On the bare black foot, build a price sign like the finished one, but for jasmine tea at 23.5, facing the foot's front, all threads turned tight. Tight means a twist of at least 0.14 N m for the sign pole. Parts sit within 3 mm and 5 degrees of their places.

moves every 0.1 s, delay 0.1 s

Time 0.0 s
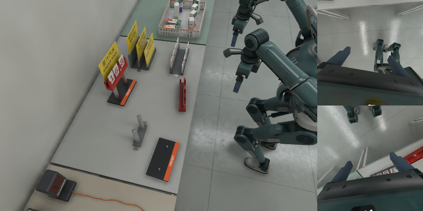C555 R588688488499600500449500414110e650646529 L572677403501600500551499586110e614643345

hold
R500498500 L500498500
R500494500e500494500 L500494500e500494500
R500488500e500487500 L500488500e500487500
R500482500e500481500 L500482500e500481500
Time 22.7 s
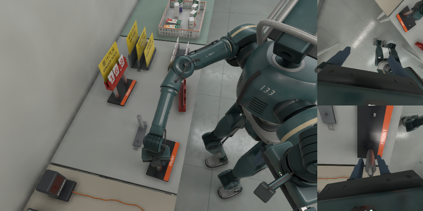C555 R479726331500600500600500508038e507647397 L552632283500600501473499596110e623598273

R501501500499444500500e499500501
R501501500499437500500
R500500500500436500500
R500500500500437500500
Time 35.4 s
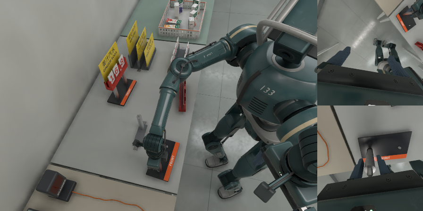C555 R480726331501600500498500600038e506651399 L552632283500600501473499596110e623598273

R500500500499437500500
R500501500499437500500
R500500500500438500500
R500500500500437500500
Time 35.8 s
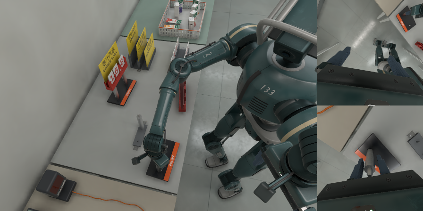C555 R480726331500600500421500561038e505652400 L552632283500600501473499596110e623598273

R500500500500437500500
R500500500499437499500
R500500500499437499500
R500500500500437500500
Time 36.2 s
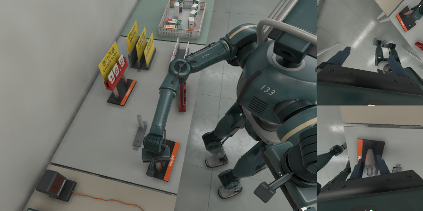C555 R480726331501600500403500476038e505654400 L552632283500600501473499596110e623598273

R500500500500437500500
R500500500499437500500
R500500500499437500500
R500500500500437500500
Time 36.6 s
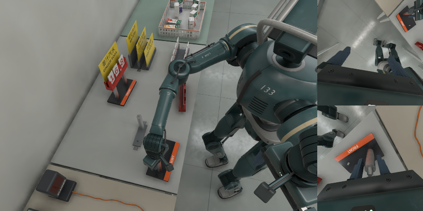C555 R480726331500600499459499409038e505655401 L552632283500600501473499596110e623598273

R500500500500438500500
R500500500500451499479
R500500500500474500500
R500500500500492500500
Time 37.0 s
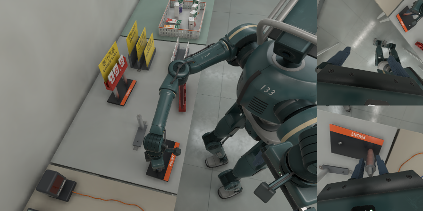C555 R480726331500600500524500403025e505656401 L552632283500600501473499596110e623598273

hold
hold
hold
R500500500500514500500
R500500500500538500500
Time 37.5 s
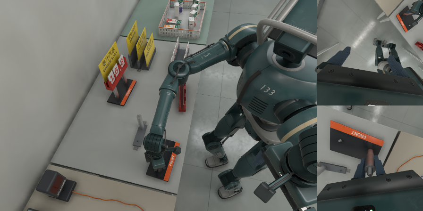C555 R480726331500600499524499403024e505656401 L552632283500600501473499596110e623598273

R500500500501556500500e501496497
R500500501501562500500
R500500501501563500500
R500500501501563500500
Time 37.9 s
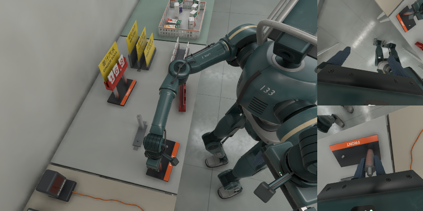C555 R480726331500600499449499414024e505654401 L552632283500600501473499596110e623598273

R500500501501564500500
R500500501501563500500
R500500501501564500500
R500500501501564500500
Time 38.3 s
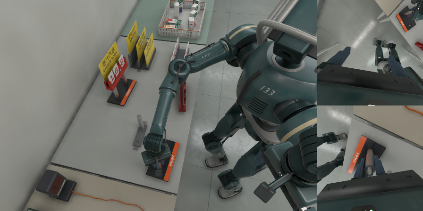C555 R480726331500600499401500486024e505653401 L552632283500600501473499596110e623598273

R500500501501563499500e502494495 Le500500500
R500500501501563499500
R500500501501564499500
R500500501501563499500
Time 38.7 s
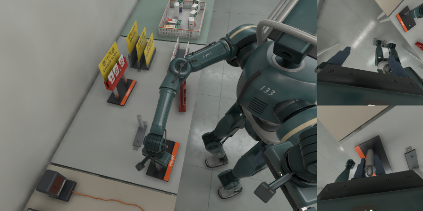C555 R480726331500600499427501569024e505651400 L552632283500600501473499596110e623598273

R500500501501563499500
R500500501501563499500
R500500501501563500500
R500500501501564500500
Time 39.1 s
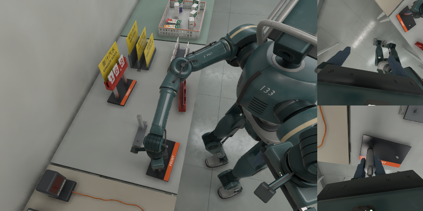C555 R480726331500600499509501600024e506650399 L552632283500600501473499596110e623598273

R500500501501563500500
R500500501501563500500
R500500501501563499500
R500500501501563499500
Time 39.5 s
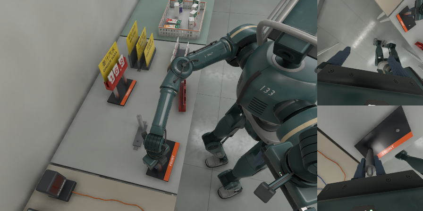C555 R480727331500600499583501556024e506648398 L552632283500600501473499596110e623598273

R500500501501551500500
R500500500501526500500
R500500499500508499500
hold
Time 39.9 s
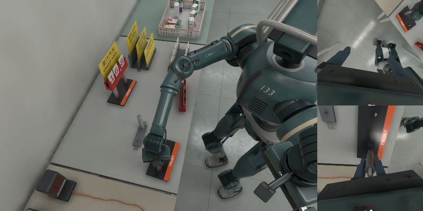C555 R480727332500600500600500503024e506647398 L552632284500600501473499596110e623598273

hold
R500500499500500500522
hold
hold
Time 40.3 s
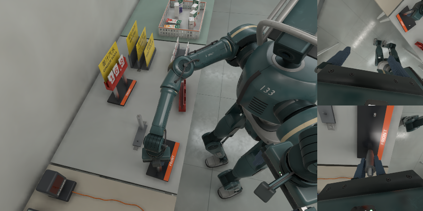C555 R480726331500600500600501502031e507647397 L552632283500600501473499596110e623598273

hold
hold
hold
R500493500500492500500
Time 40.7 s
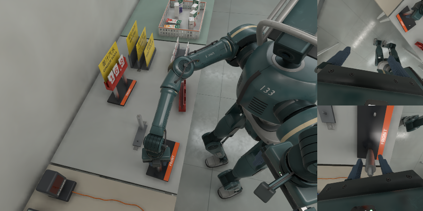C555 R480727331500600500600500502046e507647397 L552632283500600501473499596110e623598273

R500480500500476499500
R499467500500461500500
R499458500500451500500
R497461508500447500500
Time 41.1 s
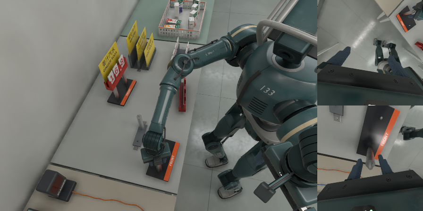C555 R480717331500600500592500540046e506642399 L552632283500600501473499596110e623598273

R493472521500445500500
R487486536500446499500e489487535
R482495547500447499500
R481500552500448499500
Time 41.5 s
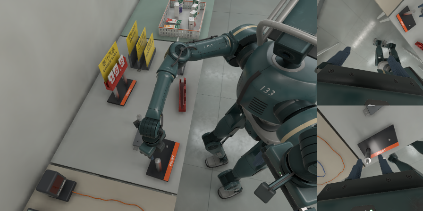C555 R475707341500600500538500593046e501636413 L552632283500600501473499596110e623599273

R481501553500448500500
R481502553500448500500
R481502553500448499500
R481502553500448499500
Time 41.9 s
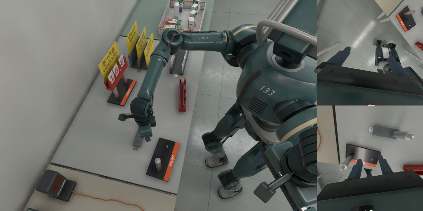C555 R467707363499600500466500594046e497637432 L552632283500600501473499596110e623599273

R480502554500448499500
R482501548500453500500
R486501538500462500500
R491501524500475500500
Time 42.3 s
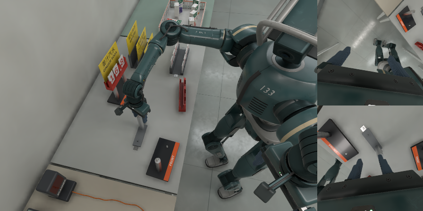C555 R458708383500600500414500551046e498640448 L552632284500600501473499596110e623599273

R496501513500487500500
R498500505500495500500
hold
hold
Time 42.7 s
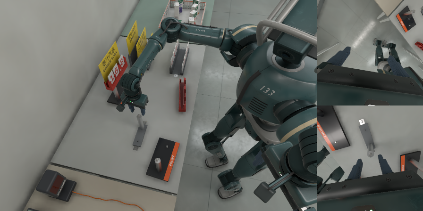C555 R456708389500600500406500535046e498640450 L552632283500600501473499596110e623598273

hold
hold
hold
R500515499
R500530499e497509494
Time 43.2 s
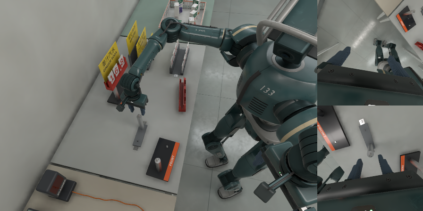C555 R456710388500600500406500535046e498641450 L552632283500600501473499596110e623598273

R500538499e497514494
R499535500
R500532500
R500527500
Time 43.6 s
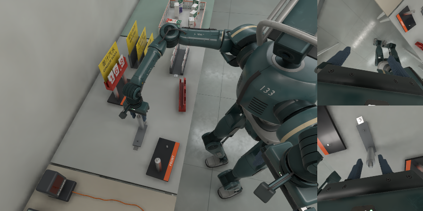C555 R456725388500600500406500535046e497648447 L552632283500600501473499596110e623598273

R500516500
R500506500
hold
R500500500500500501471
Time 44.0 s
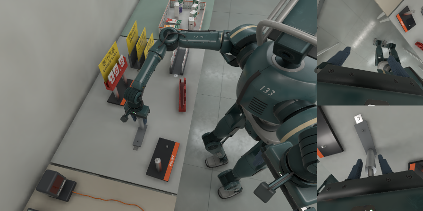C555 R456729388500600500406500535046e497650447 L552632283500600501473499596110e623598273

hold
hold
hold
hold
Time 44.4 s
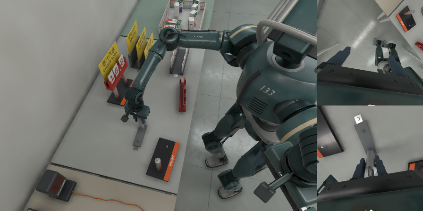C555 R456729388499600500406499535024e497650447 L552632283500600501473499596110e623598273

hold
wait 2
R500492500500485499500
R500483500500469499500
R501477499500458499500
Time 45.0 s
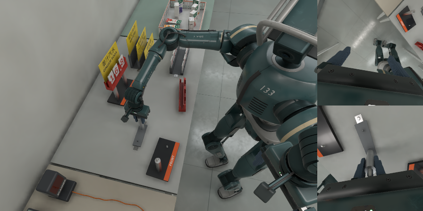C555 R456727388500600500402500522024e497649448 L552632283500600501473499596110e623598273

R503476498500452500500
R507483493500449500500
R513491488500448500500
R517498484500449499500e499498494
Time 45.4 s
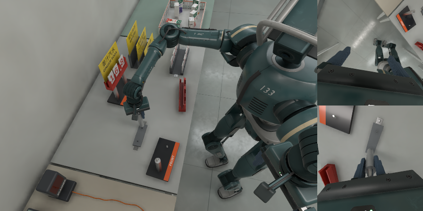C555 R458719386499600500411499455024e497646448 L552632284500600501473499596110e623598273

R518499483500448499500e499499494
R518500483500449499500e499499493
R518500483500449500500
R518500484500449500500
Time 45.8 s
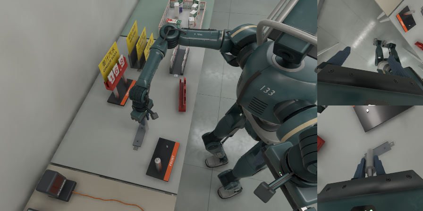C555 R466719380500600500464500407024e497646445 L552632283500600501473499596110e623599273

R518499483499448499500
R518499483499449499500
R518500483500448499500
R518500484500448500500
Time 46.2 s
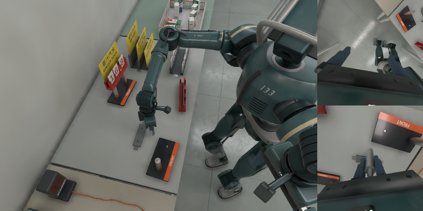C555 R473718373500600500536500407024e496647442 L552632283500600501473499596110e623598273

R519500483500448500500e499499489
R522501480500451500500e499498486
R524503478500458500500e499500483
R523506478500473500500
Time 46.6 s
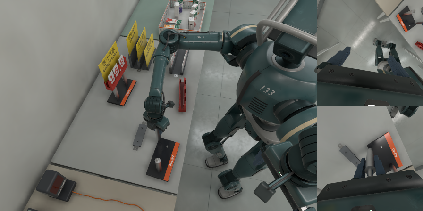C555 R482719366500600500588500453024e496647437 L552632284500600501473499596110e623598273

R519507482500489500500
R512505489
R506502495
hold
